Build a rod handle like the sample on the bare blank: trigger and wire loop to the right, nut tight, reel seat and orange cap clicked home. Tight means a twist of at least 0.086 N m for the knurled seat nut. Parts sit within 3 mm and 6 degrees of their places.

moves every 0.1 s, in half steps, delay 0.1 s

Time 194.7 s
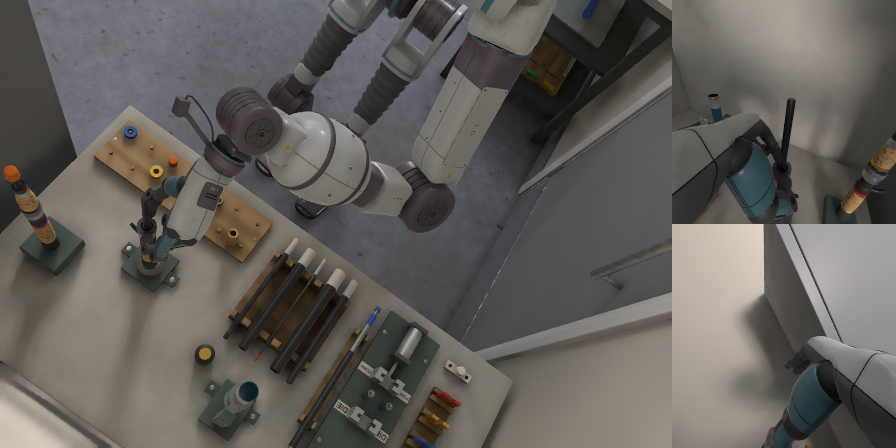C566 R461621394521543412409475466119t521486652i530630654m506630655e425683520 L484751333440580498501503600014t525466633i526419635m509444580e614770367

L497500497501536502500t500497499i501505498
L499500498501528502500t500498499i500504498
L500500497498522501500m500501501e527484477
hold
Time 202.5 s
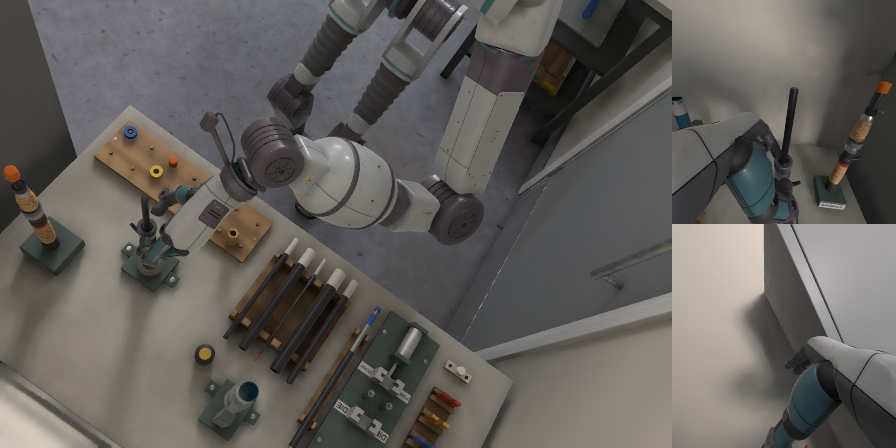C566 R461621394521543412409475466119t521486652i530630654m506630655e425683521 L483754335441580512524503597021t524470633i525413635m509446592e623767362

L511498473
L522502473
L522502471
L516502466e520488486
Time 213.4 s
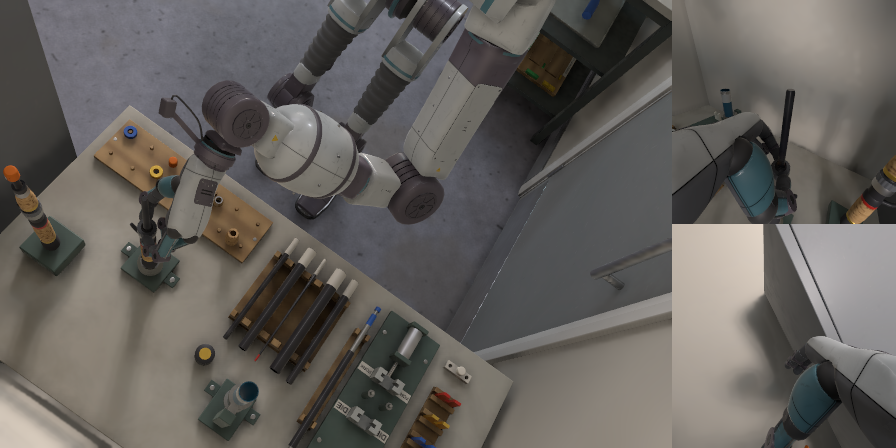C566 R461621394521543412409475466119t521486652i530630654m506630655e425683521 L483754333442580486481503598011t524465632i526421635m509446585e607773374

L502498499498512501500m500500496
L500498497500522500500
L500500497500532500500
L500498497500536500500m500498498e549484461
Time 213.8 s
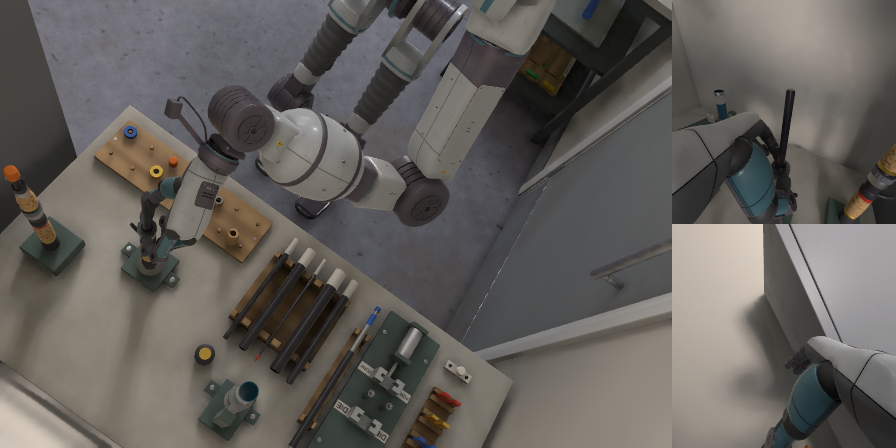C566 R461621394521543412409475466119t521486652i530630654m506630655e425683521 L483754333440580493492503600011t524465632i526421635m509446580e613771371

L499498496501538502500
L499498496501532502500
L500498497500522500500
L499498498500516500500
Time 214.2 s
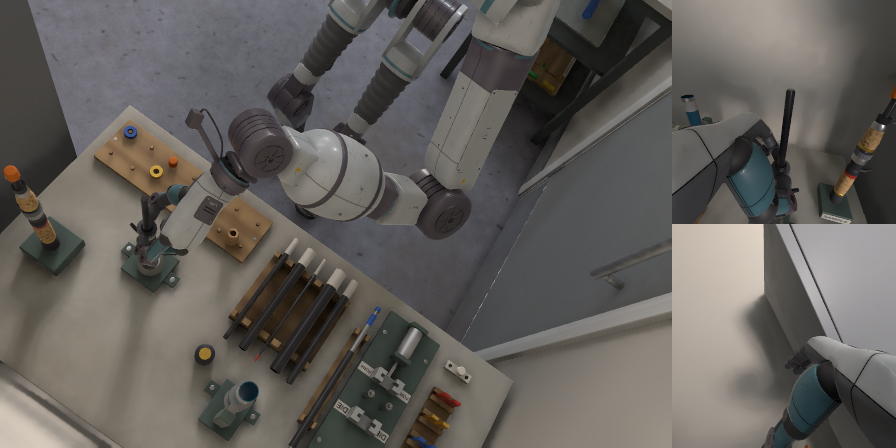C566 R461621394521543412409475466119t521486652i530630654m506630655e425683520 L483754333440580507516503599012t525465633i526421635m509444579e621768364

L499498498501514502500
L499498498501512502500
L499498498500512500500
L499498498500514500500
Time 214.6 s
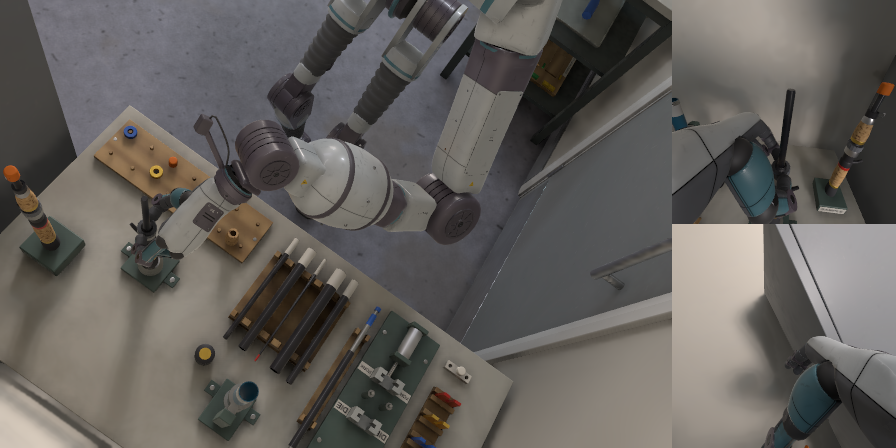C566 R461621394521543412409475466119t521486652i530630654m506630655e425683520 L483754333441580513525503597012t525465633i526421635m509444579e624766362

L499498498500514500500
L499498498500512500500
L499498498502512499500
L499498498502514499500e513484478
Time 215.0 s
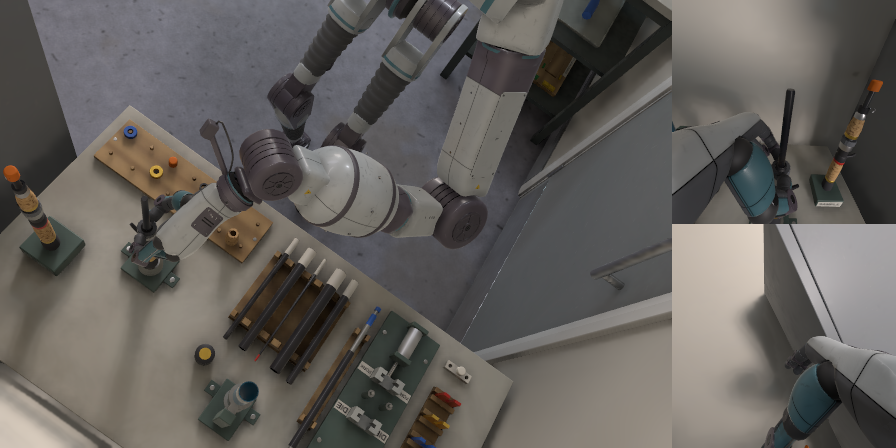C566 R461621394521543412409475466119t521486652i530630654m506630655e425683520 L483754334443580518534503594012t525465633i526421635m509444579e626764359

L499498498500514500500
L497498497500520500500
L496500498500530500500
L497500497500536500500
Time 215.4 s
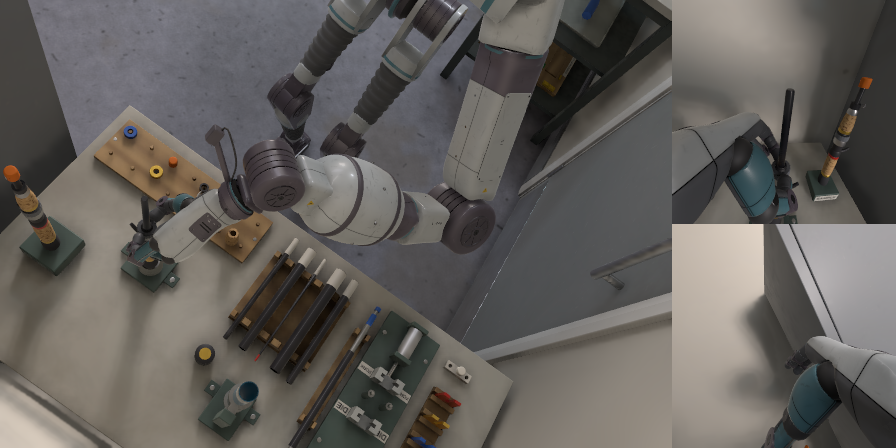C566 R461621394521543412409475466119t521486652i530630654m506630655e425683520 L483754334446580525546503589012t526465633i526421635m509444579e629760354

L497498497503538500500
L497498497503532500500
L500498497500522500500
L500500500500498500500
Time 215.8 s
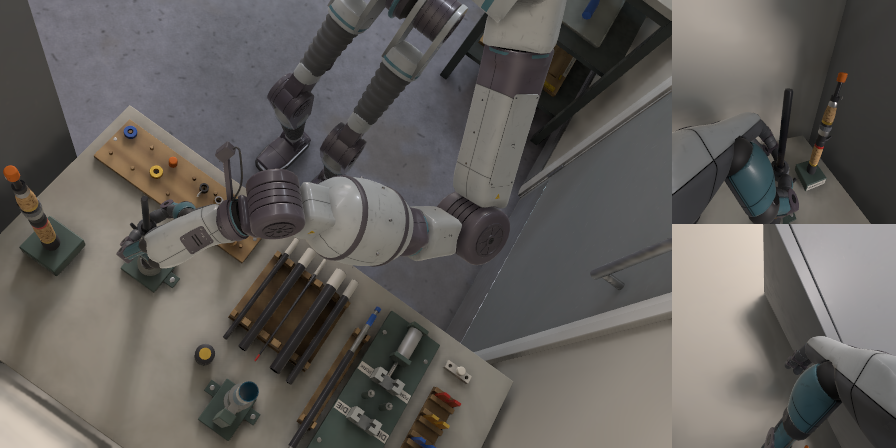C566 R461621394521543412409475466119t521486652i530630654m506630655e425683520 L483754334453580538565503576012t527466633i526422634m509444579e632755348

Lt498484493
hold
L500500500500502500500
L502500499
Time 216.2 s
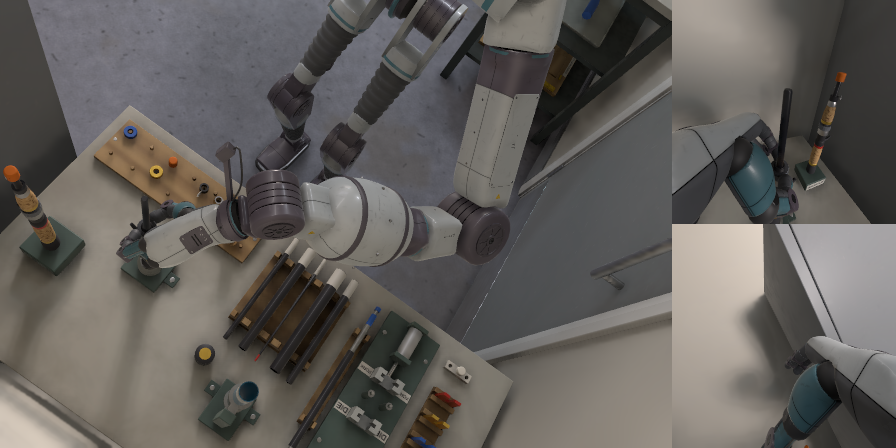C566 R461621394521543412409475466119t521486652i530630654m506630655e425683520 L483754334452580536563503577012t526465633i526422634m509444579e631756349

Lt499485494i503514494
Lt499493498i501506498
Lt500501500i500501500
Li499500500
Li500500499
Lt499501499i500500499
Lt499502499i500499499
L511496491t499506499i499494500m500501502
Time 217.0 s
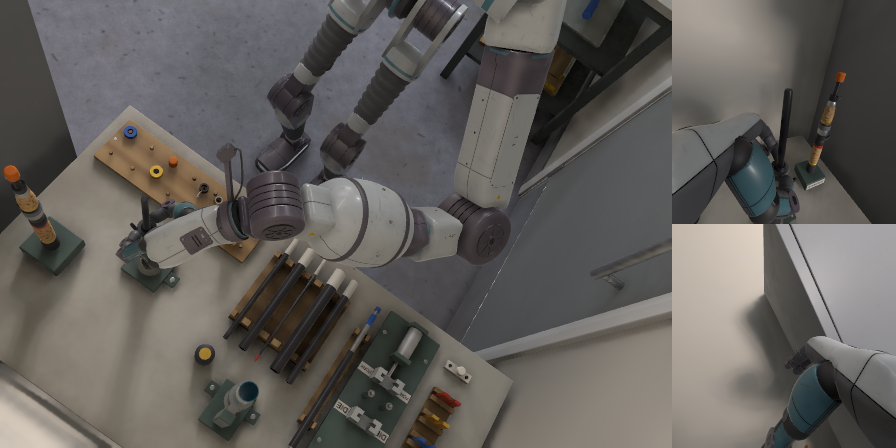C566 R461621394521543412409475466119t521486652i530630654m506630655e425683520 L483754334452580536564503577016t527468633i526420634m509444579e631756349

L524490479t498506500i499491501m500501507
L544490478500496500500t498503500m500502509
L562500484500492497500t499499500i500498500m500501509
L560520509498486494500i500501500m500500507
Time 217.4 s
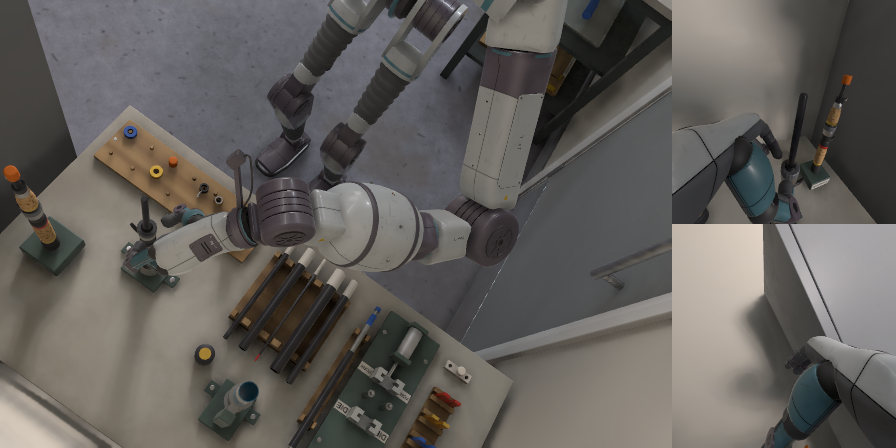C566 R461621394521543412409475466119t521486652i530630654m506630655e425683520 L490753330452580535562503578024t524473633i525411635m509446586e640754349

L545544543495480494500
L528560568494476492500m500499503
L516562575495476491500
L504560576495476491500
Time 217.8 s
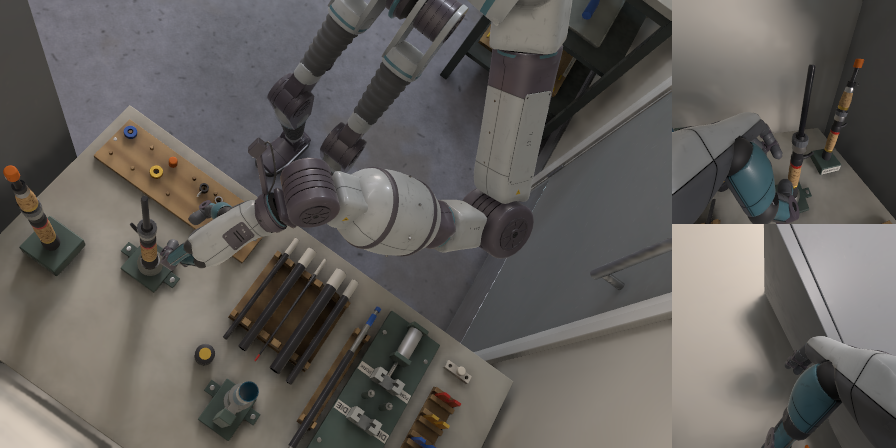C566 R461621394521543412409475466119t521486652i530630654m506630655e425683520 L499762339451583525550503587022t524471633i525413635m509446592e646763360

L494560576496476493500
L482558578498476491500e457552570
L471556577497478490500e443548569
L464552578497478490500e436544570
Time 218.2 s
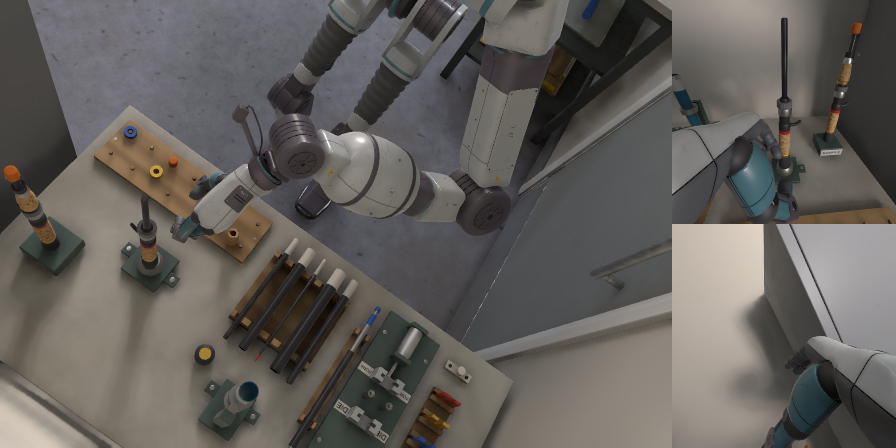C566 R461621394521543412409475466119t521486652i530630654m506630655e425683520 L497775355453587515534502594022t524471633i525413635m509445593e638774376

L464554578498478491500e436542573
L462554576498478491500e437538574
L464552575498478491500e437532574
L464550572498480491500e441524573
